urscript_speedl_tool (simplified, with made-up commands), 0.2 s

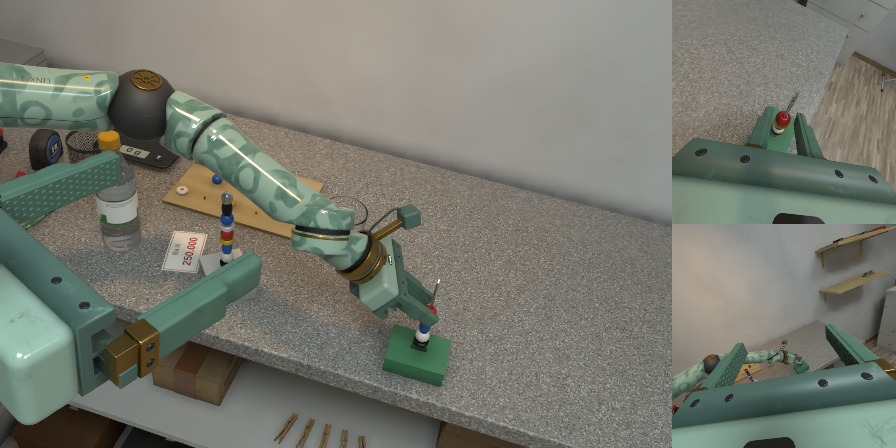R -71 252 290, 63 7 77, 77 3 -63, 110. L 201 678 639, 77 64 2, 3 0 -100, 30. Base. Camera 1699, 7 64 76, 99 -11 0

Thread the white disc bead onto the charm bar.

right: speedl(in_tool([0.000, 0.000, 0.000, 0.00, 0.00, 0.00]), a=5)
right: rq_move(0)
left: speedl(in_tool([-0.048, -0.039, -0.105, -0.01, -0.04, 0.05]), a=5)
left: rq_move(169)
set_base([0.000, 0.000, 0.00])
